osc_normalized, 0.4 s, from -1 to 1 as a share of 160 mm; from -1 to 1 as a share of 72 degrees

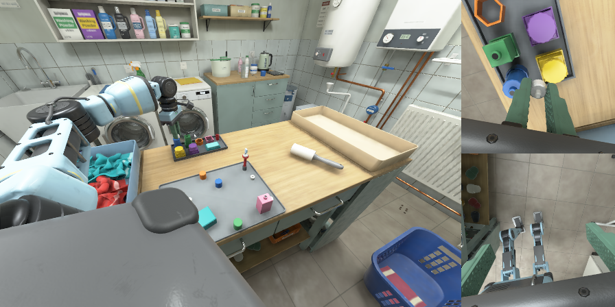R 387 -191 344, 0 0 -100, 0 -100 0, 110. L 408 676 106, 1 -2 -100, -77 -63 1, 18. Base. Head 47 38. Camera 176 64 473, 53 58 -62, 73 -68 0

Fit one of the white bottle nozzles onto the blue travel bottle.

[0.000, 0.000, 0.000, 0.000, 0.000, 0.000, -1.00, 0.022, 0.211, -0.054, 0.000, 0.001, 0.068, 0.82, 0.000, 0.000, 0.000, 0.000, 0.000]
